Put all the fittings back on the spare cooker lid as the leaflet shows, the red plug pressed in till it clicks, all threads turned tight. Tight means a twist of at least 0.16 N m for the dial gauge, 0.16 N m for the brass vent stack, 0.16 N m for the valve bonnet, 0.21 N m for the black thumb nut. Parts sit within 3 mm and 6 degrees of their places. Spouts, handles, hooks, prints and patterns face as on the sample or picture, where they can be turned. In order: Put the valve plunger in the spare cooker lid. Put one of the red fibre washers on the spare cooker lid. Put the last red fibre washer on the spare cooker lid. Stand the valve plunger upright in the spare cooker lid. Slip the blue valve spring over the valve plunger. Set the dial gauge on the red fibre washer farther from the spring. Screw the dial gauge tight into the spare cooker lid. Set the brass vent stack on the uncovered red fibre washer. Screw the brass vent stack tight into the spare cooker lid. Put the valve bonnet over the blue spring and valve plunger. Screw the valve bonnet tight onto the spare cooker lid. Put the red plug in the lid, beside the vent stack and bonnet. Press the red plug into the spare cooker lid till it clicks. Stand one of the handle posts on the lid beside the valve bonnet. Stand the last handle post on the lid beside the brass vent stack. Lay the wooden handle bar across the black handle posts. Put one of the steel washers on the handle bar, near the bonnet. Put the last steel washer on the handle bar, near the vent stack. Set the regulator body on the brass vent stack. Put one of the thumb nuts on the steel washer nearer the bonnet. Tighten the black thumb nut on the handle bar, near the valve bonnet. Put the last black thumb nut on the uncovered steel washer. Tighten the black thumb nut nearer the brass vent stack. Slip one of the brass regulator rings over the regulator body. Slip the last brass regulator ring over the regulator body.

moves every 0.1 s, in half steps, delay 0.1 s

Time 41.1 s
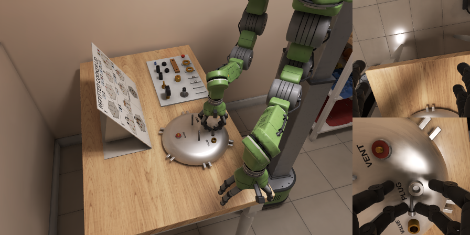C546 R531724452500600500600500496050t518467644i518533644m482513642r482487643e568679518 L547698354500600501400500492126t518574647i518426647m482426647r482574647e583652420

Ri500503502m500502502r500498502
R503502504i500503501m500502502r500498502
Rm500503502r500497502
R502502502m500503502
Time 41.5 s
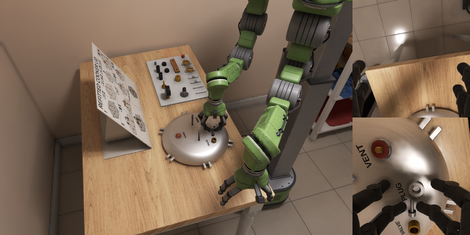C546 R531724452500600500600500496058t518462647i518537646m482515645r482484645e568679518 L547698354500600501400500492126t518574647i518426647m482426647r482574647e583652420

hold
R500502502
R500502502
R502502502
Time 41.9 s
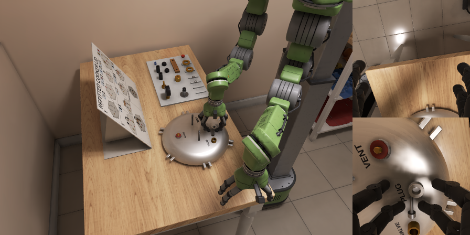C546 R531725452500600500600500496059t518462647i518537646m482518646r482483646e568680518 L547698354500600501400500492126t518574647i518426647m482426647r482574647e583652420

R502502502
hold
R501500504
hold
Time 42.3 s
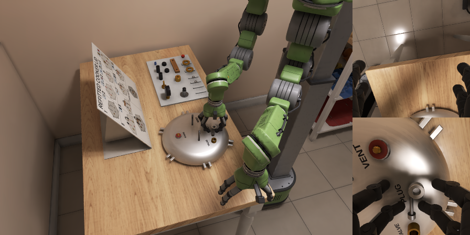C546 R531725452500600500600500496059t518462647i518537646m482518646r482483646e568680518 L547698354500600501400500492126t518574647i518426647m482426647r482574647e583652420

hold
R502500502m500501501
Rr500505501
Rm500495501r500510497
Rm500490496
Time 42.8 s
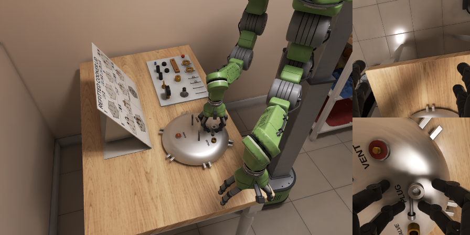C546 R531725452500600500600500496059t518462647i518537646m482517647r482484647e568680518 L547698354500600501400500492126t518574647i518426647m482426647r482574647e583652420

Rr500510496
Rr500509496
Rr500508497
Rm500497499r500508496
